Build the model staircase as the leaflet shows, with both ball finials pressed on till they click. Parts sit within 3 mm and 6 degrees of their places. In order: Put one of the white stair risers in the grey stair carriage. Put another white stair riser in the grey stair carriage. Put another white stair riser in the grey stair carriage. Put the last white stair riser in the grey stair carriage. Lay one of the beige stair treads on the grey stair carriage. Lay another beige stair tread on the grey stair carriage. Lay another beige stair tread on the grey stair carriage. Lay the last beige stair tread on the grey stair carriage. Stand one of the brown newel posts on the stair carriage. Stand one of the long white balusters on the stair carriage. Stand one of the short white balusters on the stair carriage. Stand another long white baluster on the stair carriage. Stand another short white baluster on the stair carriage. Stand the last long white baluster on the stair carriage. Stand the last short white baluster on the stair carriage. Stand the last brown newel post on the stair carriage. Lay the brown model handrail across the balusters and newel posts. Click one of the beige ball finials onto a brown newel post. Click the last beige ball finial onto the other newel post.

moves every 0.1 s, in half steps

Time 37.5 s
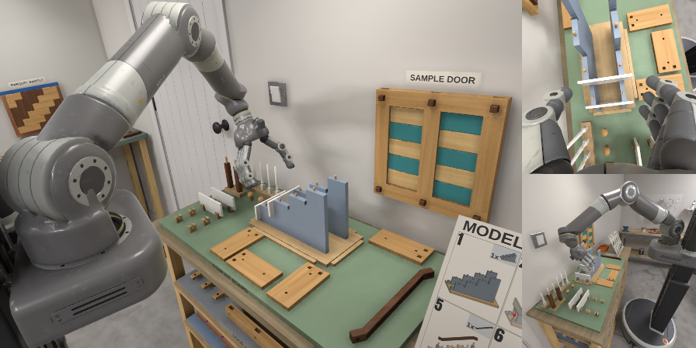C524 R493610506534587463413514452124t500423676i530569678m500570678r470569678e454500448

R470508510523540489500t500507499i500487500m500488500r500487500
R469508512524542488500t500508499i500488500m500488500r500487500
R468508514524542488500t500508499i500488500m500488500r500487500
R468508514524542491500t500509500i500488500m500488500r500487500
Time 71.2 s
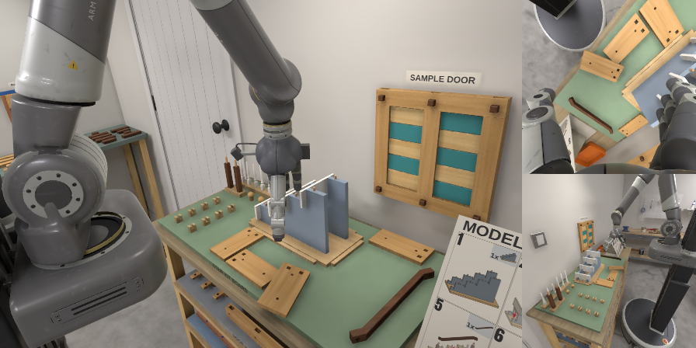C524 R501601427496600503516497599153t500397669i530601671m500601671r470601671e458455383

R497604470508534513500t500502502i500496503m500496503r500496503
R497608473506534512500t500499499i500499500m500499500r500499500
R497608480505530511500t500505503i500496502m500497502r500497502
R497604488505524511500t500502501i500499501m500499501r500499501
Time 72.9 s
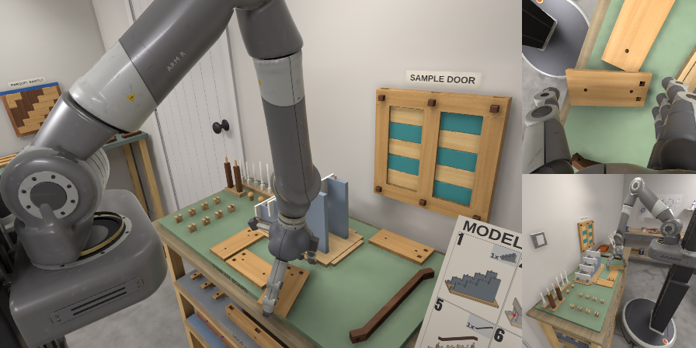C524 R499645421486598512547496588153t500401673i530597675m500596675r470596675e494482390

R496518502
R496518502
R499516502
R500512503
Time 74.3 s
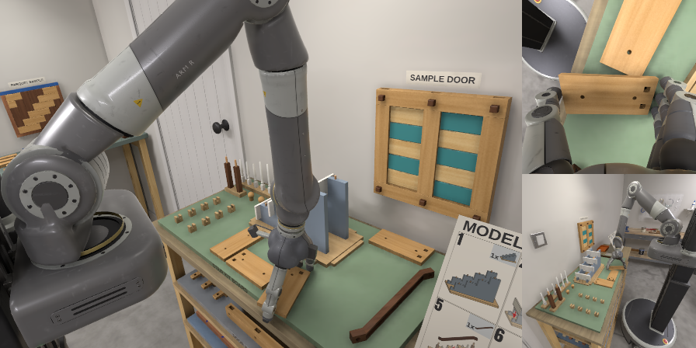C524 R498650422486598511547496588153t500407675i530593677m500594676r470594676e497487392

Rt500498500i500495501m500497502r500496502
Ri500496501m500496502r500496502
Rt500501500i500495500m500493501r500494501
Rt500504501i500495500
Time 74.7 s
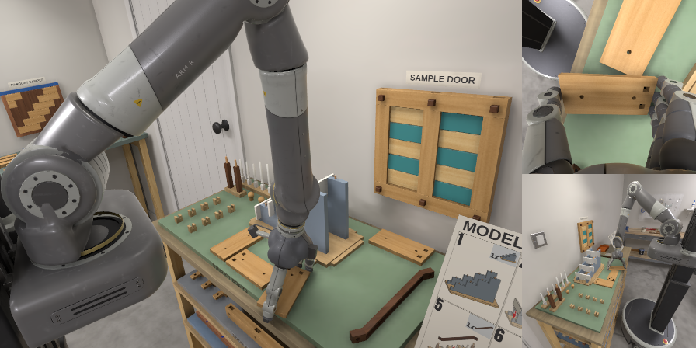C524 R498650422486598511547496588153t500407675i530586678m500587679r470589678e497486392

Ri500495500m500496500r500495500
Rt500499500i500501500m500501500r500495500
Rr500494500
Rr500494501
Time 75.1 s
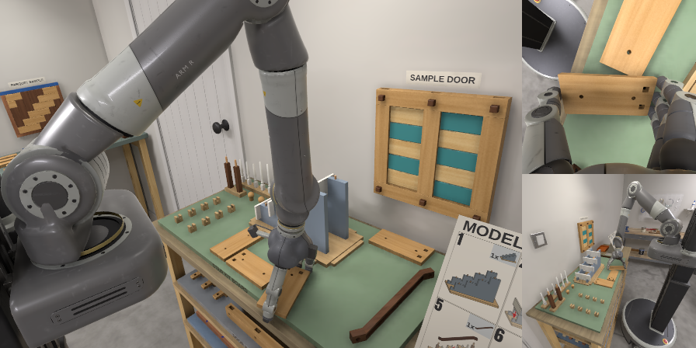C524 R498650422486598512547496588153t500406675i530587678m500588678r470585677e497486392

Rt500506502i500497501m500498500r500498501
Rt500513505i500493502m500495501r500495502
Rt500519506i500490502m500492502r500492503
Rt500518506i500490503m500491503r500489504
Ri500490503
Rr500488503
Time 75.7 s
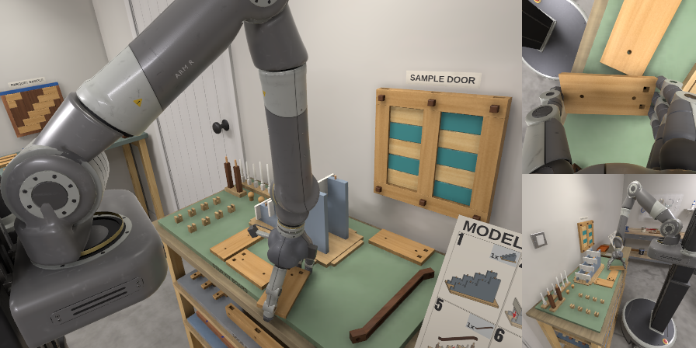C524 R498650422486598511547496588153t500409676i530585678m500585679r470585678e497486392

Rr500489503
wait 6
R500482500
R500460500
R500430500
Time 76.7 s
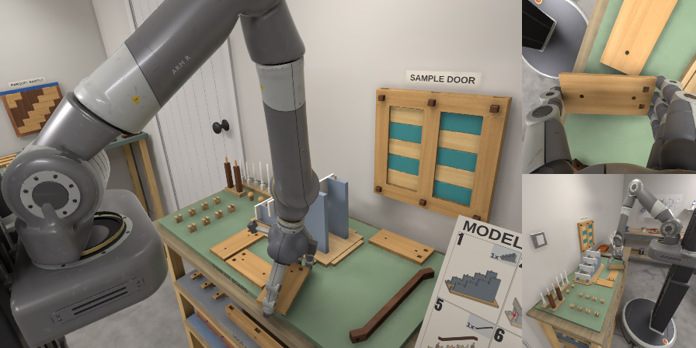C524 R499646422486598511547496588153t500409676i530585678m500585679r470585678e494483391

R500406500500496500500
R498394506501478498500
R498394513504460495500
R498404523505450494500
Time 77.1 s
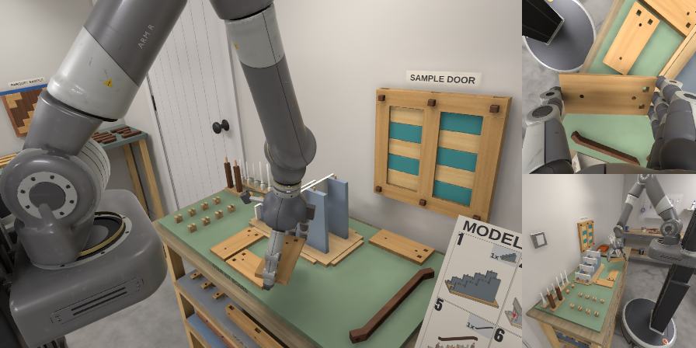C524 R498624423487599511532494595153t500409676i530585678m500585679r470585678e479466384

R496416532505444494500
R495426544502442494500
R495432554502442494500
R493442564504444495500
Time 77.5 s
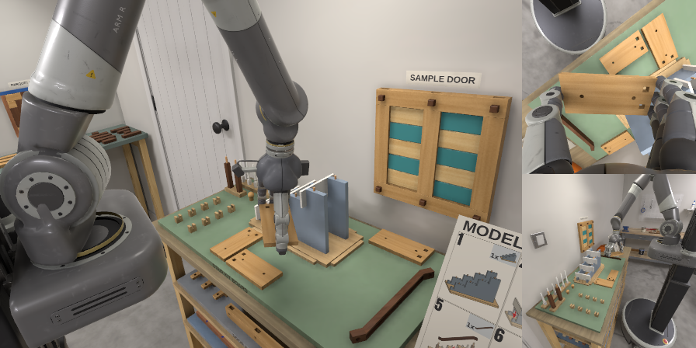C524 R497606432488599508488491599153t500409676i530585678m500585679r470585678e467459382

R492452571505444494500
R492462576505442494500
R489470579504444495500
R490474582504444495500
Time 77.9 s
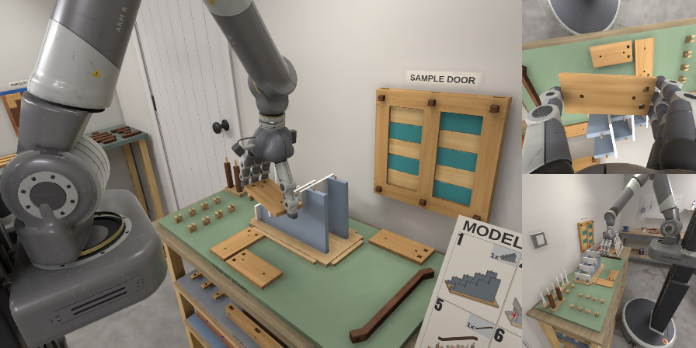C524 R495597449490599506446490583153t500409676i530585678m500585679r470585678e466459385

R491478583504444495500
R490480584504444495500
R490480585502444497500
R488478583502444497500
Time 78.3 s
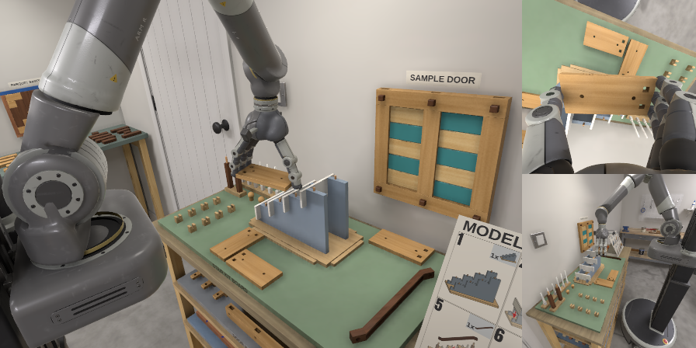C524 R493593468491600503415491551153t500409676i530585678m500585679r470585678e470463393

R488478583504442495500
R491480583504444495500
R490482585502444497500
R492486586501444496500
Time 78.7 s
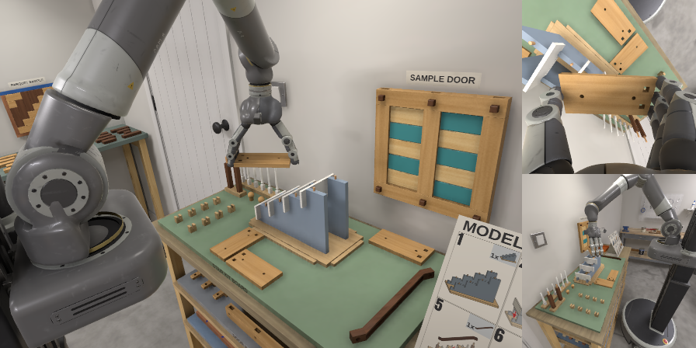C524 R491588486493600501401493509153t500409676i530585678m500585679r470585678e475470402

R492494586501442496500t500516505i500489503
R494510582502442497500
R499528576501444498500
R506552556501444498500
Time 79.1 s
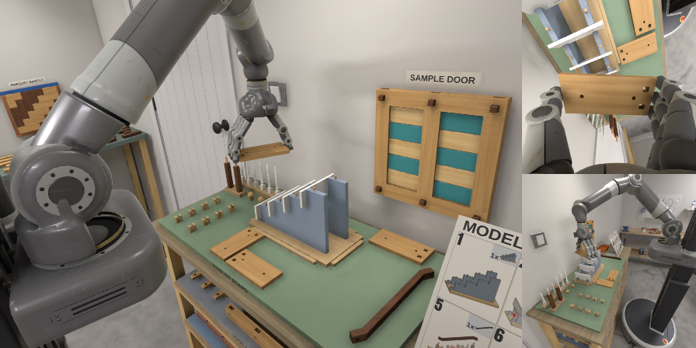C524 R490590505495600498407494464153t500409676i530585678m500585679r470585678e479482416

R512574534501446498500
R519596511501458498500
R522610497501472498500
R522608491503486500500
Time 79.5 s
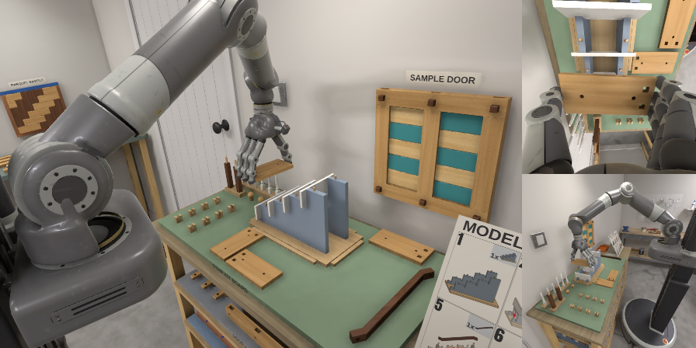C524 R493611509496600496424494436153t500409676i530585678m500585679r470585678e485496425

R517590490503496500500
R512564491
R506540495
R502522497
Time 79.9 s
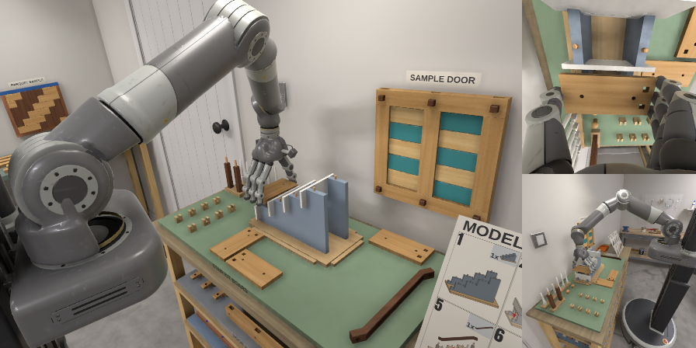C524 R496626508496600497425495434153t500409676i530585678m500585679r470585678e488504427

R502512497
R501506498
hold
hold
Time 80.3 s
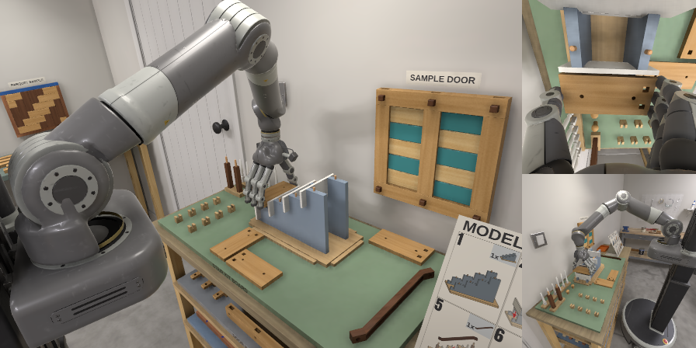C524 R496628508496600497425495434153t500409676i530585678m500585679r470585678e488505427

hold
R500502497501500498500
R502504494501500496500
R505506494499500494500
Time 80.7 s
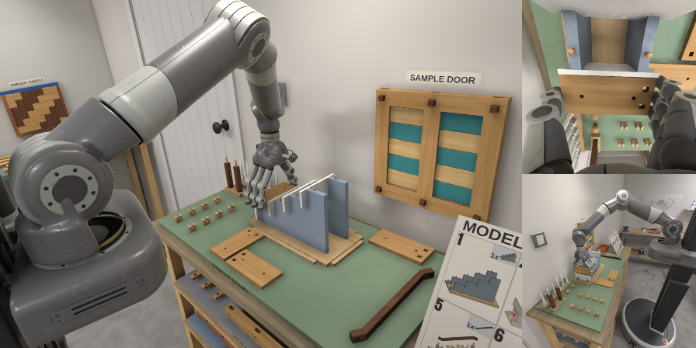C524 R497629507498600498425497434153t500409676i530585678m500585679r470585678e488504427

R504506495499498494500
R501508498
R501508498498500499500
R501510498
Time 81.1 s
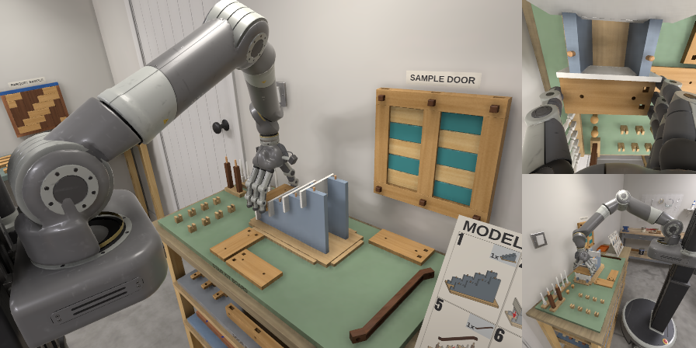C524 R497631506500600497425498434153t500409676i530585678m500585679r470585678e487505428

R498510499
R498510499
R500510500
R500508500
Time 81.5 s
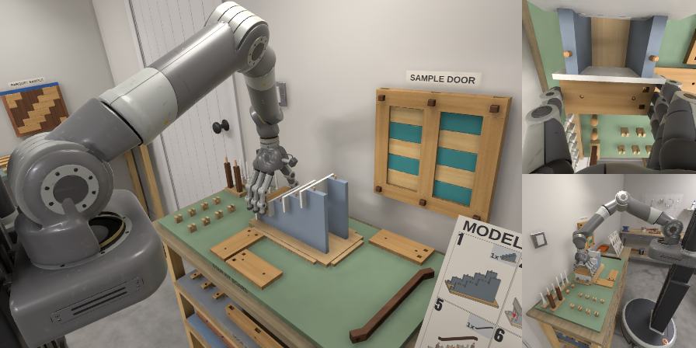C524 R497633506500600497425498434153t500409676i530585678m500585679r470585678e487506429

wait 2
R501504498t500508503i500494502m500495502r500495502
Rt500500501i500500501m500500501r500500501
Rt500499500i500502500m500502500r500501500
R500500500t500498499i500503500m500503500r500502500
R500484500t500497499i500503500m500503499r500503500
R498464499t500496498i500506498m500504498r500507498
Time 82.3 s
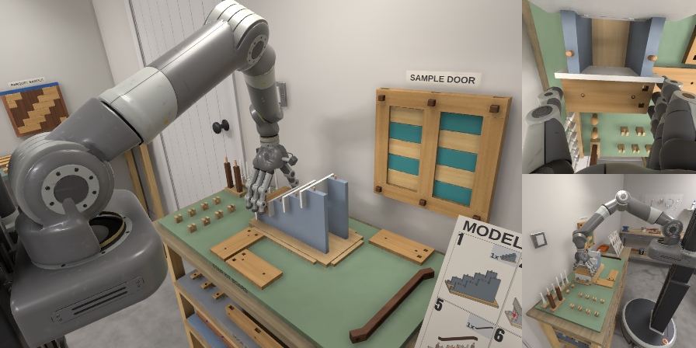C524 R497631506500600497425498434153t500405675i530589678m500589679r470589678e487505429

R492436501500502500500t500498499m500504498
R482414504500508500500
R474402505501524498500t500501500m500502499
R470402497501540498500
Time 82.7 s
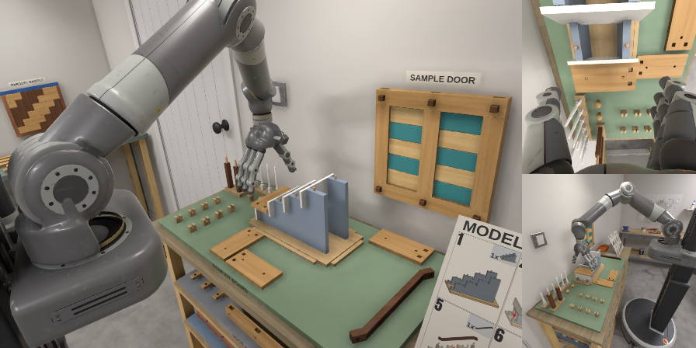C524 R493612507501600498417500444153t500404674i530593676m500592677r470593676e483494425

R469414467502548501500m500501500
R470436436502550501500m500501500
R474458411500552500500
R476476398499554502500
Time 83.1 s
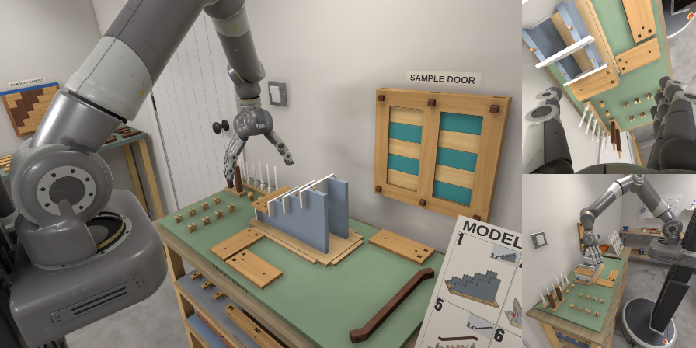C524 R486599492501600499402500481153t500405674i530593676m500594677r470593676e476476413

R479490393500556503500
R483498388502556501500
R483506385500556500500
R482516390499556502500
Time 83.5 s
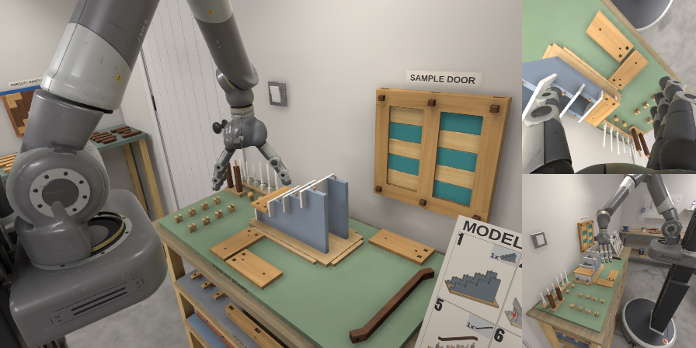C524 R482599467500600501403500525153t500405674i530593676m500594677r470593676e467463398

R483534398500556503500
R486554408500556503500
R488576425499556502500
R491592444499554502500
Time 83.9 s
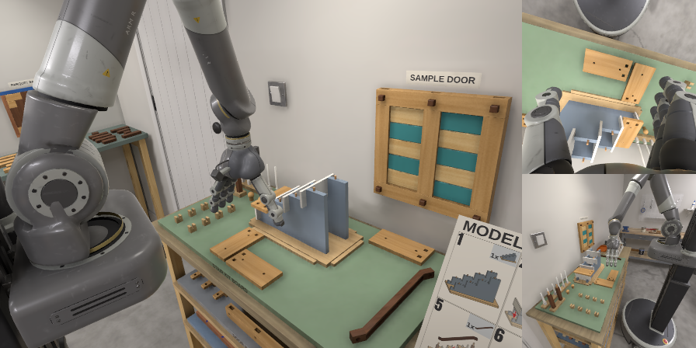C524 R479613448499600501423499564153t500405674i530593676m500594677r470593676e464460395

R495608466500538503500
R497612483500522500500
R499604494
R500586500
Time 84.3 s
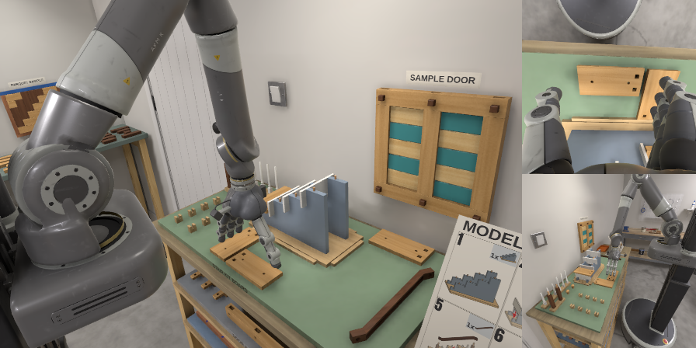C524 R478637445498600501434498575153t500405674i530593676m500594677r470593676e472472411

R500560500
R500538500501500498500
R502520501
R500512500
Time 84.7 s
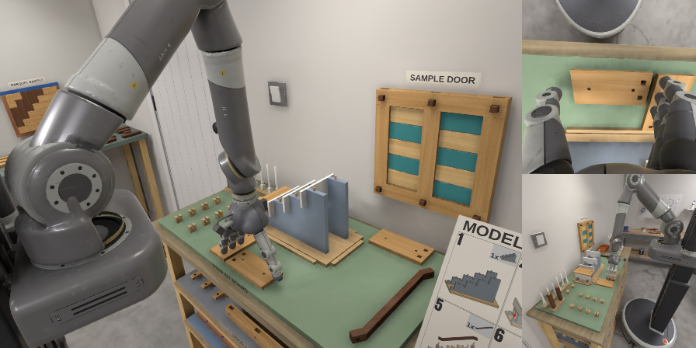C524 R478645444499600501434498575153t500405674i530593676m500594677r470593676e473479420

R500506500
hold
hold
R500500500
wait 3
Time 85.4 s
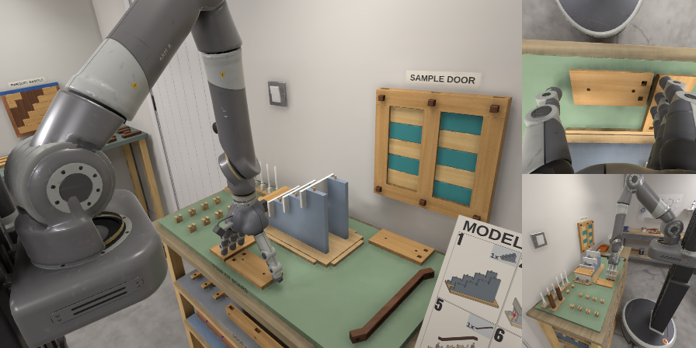C524 R478645444499600502434498575153t500405674i530593676m500594677r470593676e473480421

R500504500
R500510500
R499512502499498502500
R499510502
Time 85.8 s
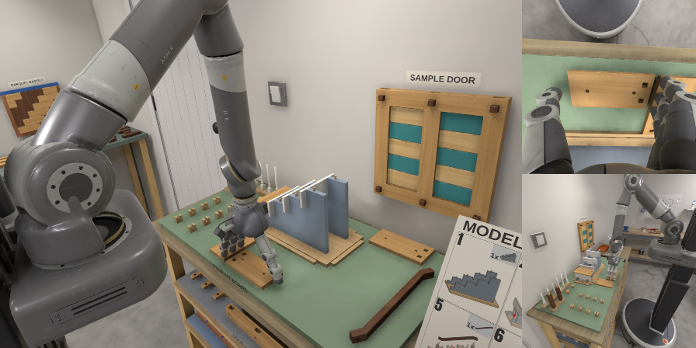C524 R478647445499600501434498575153t500405674i530593676m500594677r470593676e474482422

R501510498
R501510498
R504506495
R506502492
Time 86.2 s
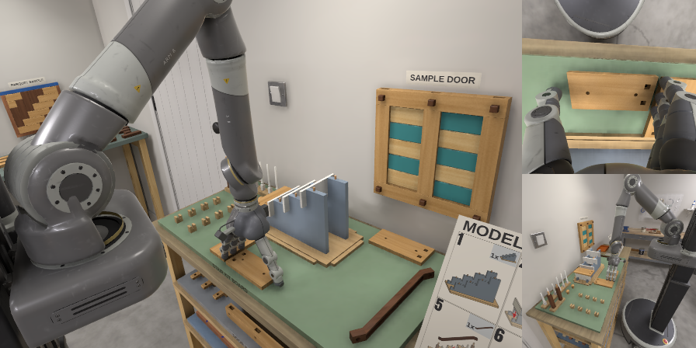C524 R479649444498600501434498575153t500405674i530594676m500594676r470594676e475483422

R509502492
R508502493500500500500m500499500
R508500493
R507500490
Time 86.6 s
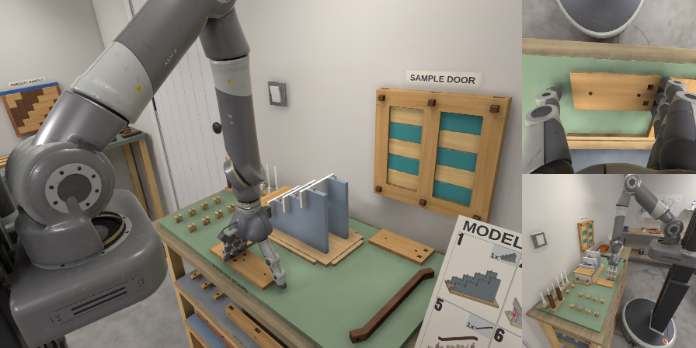C524 R480649442498600502434498575153t500405674i530594676m500594676r470594676e476483421

R507500490
R507500490
R509500492
R508500493
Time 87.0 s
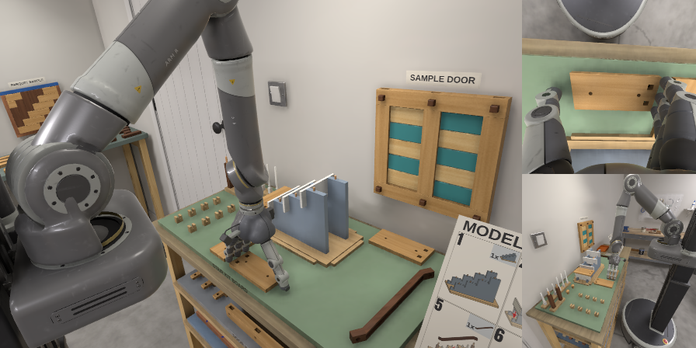C524 R482649440498600502434498575153t500405674i530594676m500594676r470594676e477483420

R501500498
R495500504
R492502507
R495504506
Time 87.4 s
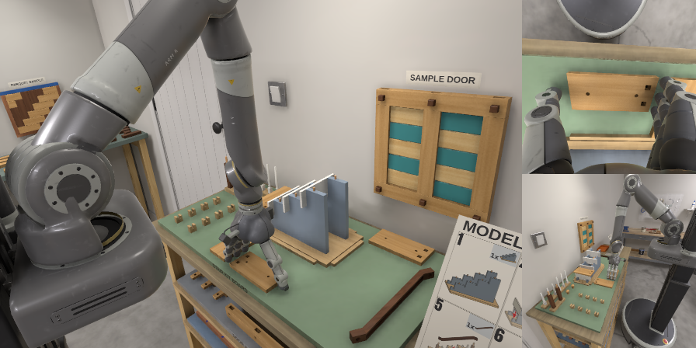C524 R481649441498600501434498575153t500405674i530594676m500594676r470594676e477483420

R498508503
R499510502
R500510500
R500508500
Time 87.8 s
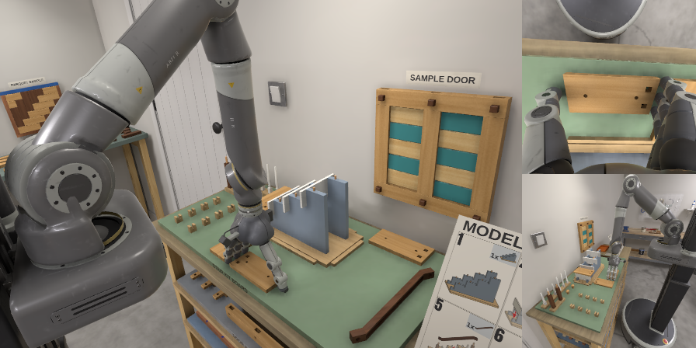C524 R481651441499600501434498575153t500404674i530594676m500594676r470594676e477485422

R500506500
hold
hold
Rt500505503i500497502m500497502r500497502
Rt500505502i500496502m500496502
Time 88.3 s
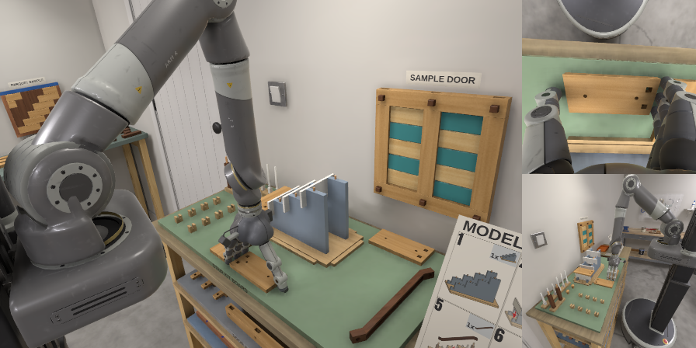C524 R481651442499600501434499575153t500404674i530593676m500593676r470594676e476485424

Rm500496502r500496502
R501506498i500495501m500494501r500494501
Rm500495501
Ri500495501
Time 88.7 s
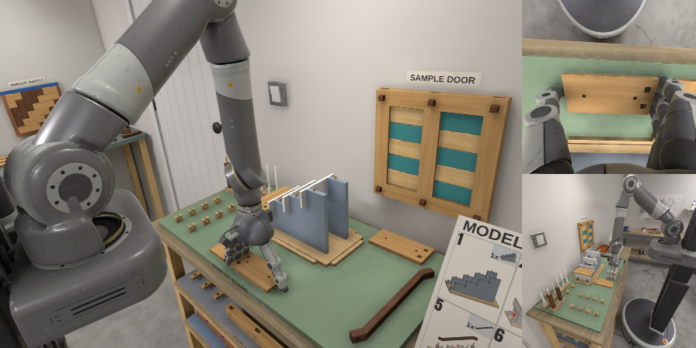C524 R481651441499600501434499575153t500405674i530590677m500590677r470590677e476485423

R500506500t500500501i500493501m500493501r500493501
Rr500493501
Ri500494501r500493501
Ri500494500m500494500r500494500
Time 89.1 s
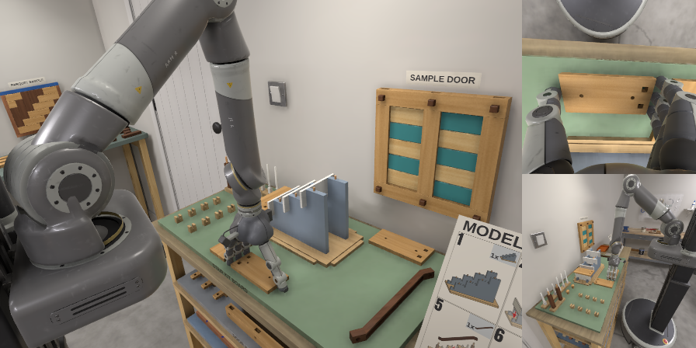C524 R481651442499600501434499575153t500403674i530585678m500585678r470585677e476485423

Rm500494500r500493500
Ri500494500m500494500
Ri500493501m500493501r500497501
Ri500492501m500492501
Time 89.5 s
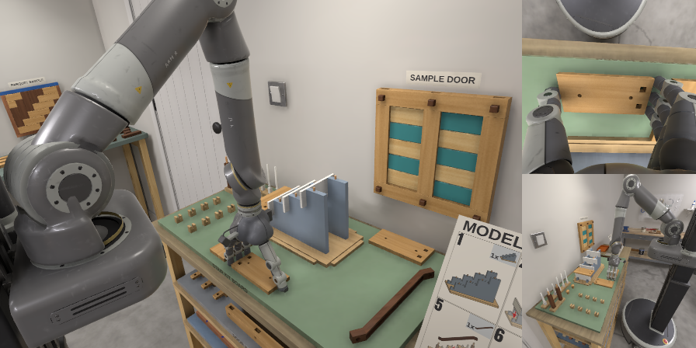C524 R481651442499600501434498575153t500403674i530581677m500581677r470581677e476485423

Rt500505502i500497501m500497501r500496501
Rt500511505i500495502m500495502r500493502
Rt500518507i500492502m500492502r500489502
Rt500521508i500488503m500488503r500487503
hold
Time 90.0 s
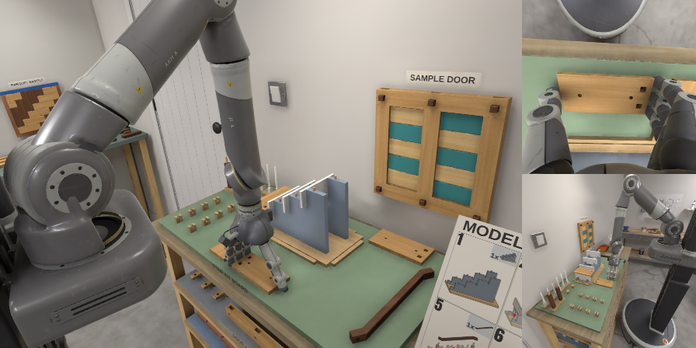C524 R481651442499600501434499575153t500405675i530581677m500581677r470580677e476485423

hold
R501490498
R501468498
R500436500
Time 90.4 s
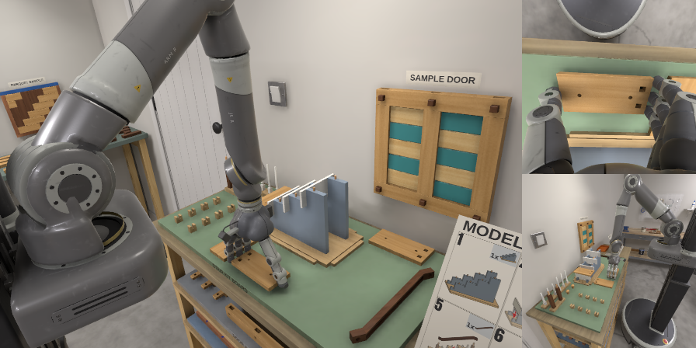C524 R481646442499600501434498575152t500405675i530580678m500580678r470579678e476482420

R500410497
R501392498500496500500
R500384500500490500500
R500382503499472502500
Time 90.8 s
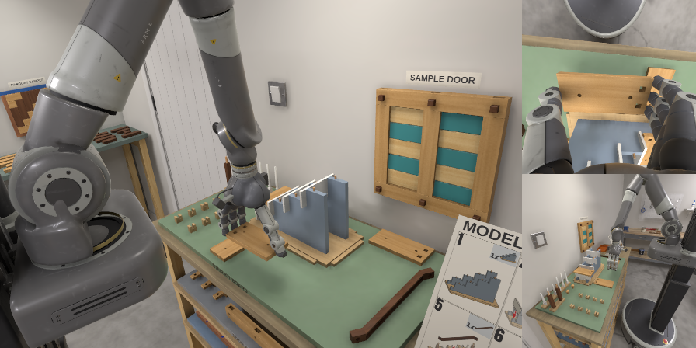C524 R481622442499600502429498570152t500405675i530580678m500580678r470579678e470466400

R502388507499452502500
R507394520500444500500
R513402537499444502500
R518416560499444502500
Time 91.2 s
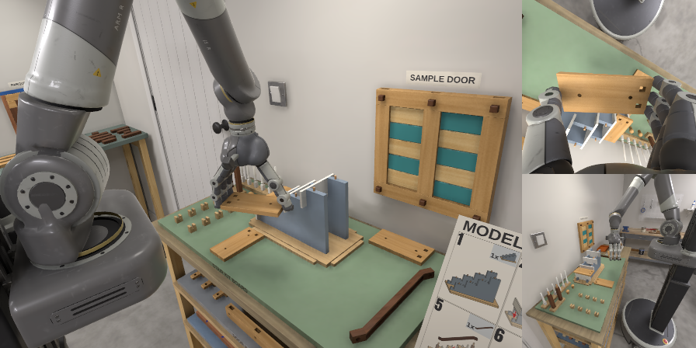C524 R483599447499600501406499535152t500405675i530580678m500580678r470579678e462457385

R525436581499442502500
R530462594500442500500
R533482601500444500500
R533498604500444500500
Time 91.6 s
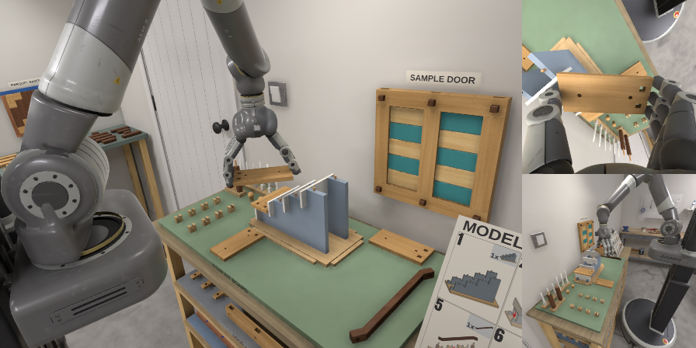C524 R490591468498600500400498491152t500405675i530580678m500580678r470579678e470462389

R533508604500444500500
R535518600501444498500
R538528593503444500500
R542548571503448500500
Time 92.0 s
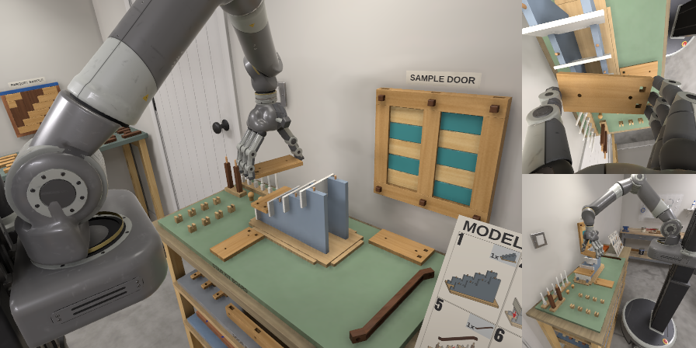C524 R498596490498600499414497449152t500405675i530580678m500580678r470579678e483477404

R544566545501456498500
R541574522501472498500
R532572506503486500500
R521556498
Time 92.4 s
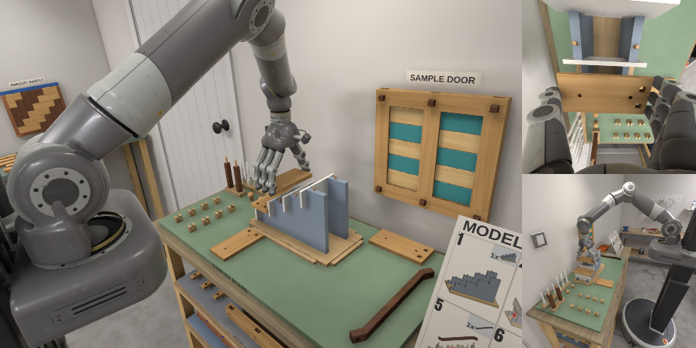C524 R506613494498600498425497434152t500405675i530580678m500580678r470579678e491491412

R509538494
R501522498
R498512499501500498500
hold
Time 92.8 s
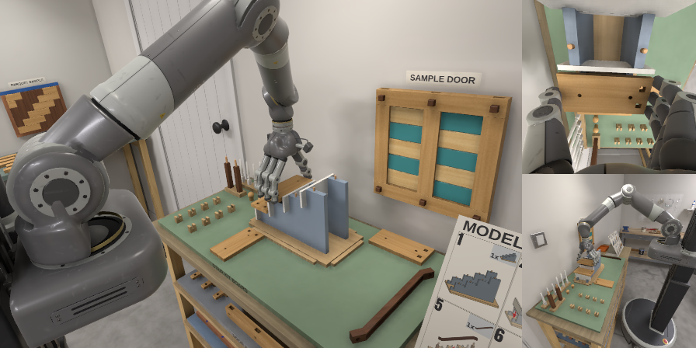C524 R507617494498600499425498434152t500405675i530580678m500580678r470579678e493494413

R501500498
R501500498
hold
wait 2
R500500497
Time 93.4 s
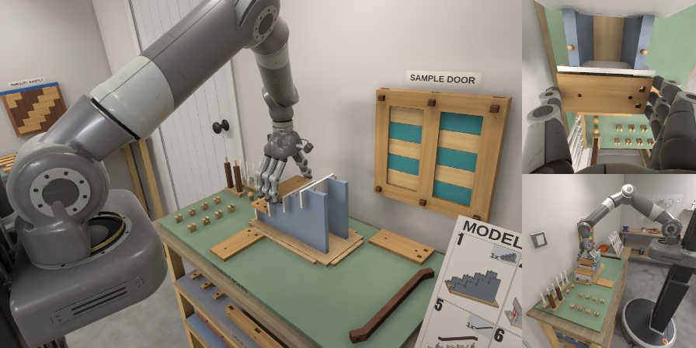C524 R507617494499600499425498434152t500405675i530580678m500580678r470579678e493494413

R502504494
R505506494
R505506494
R504508495501500498500
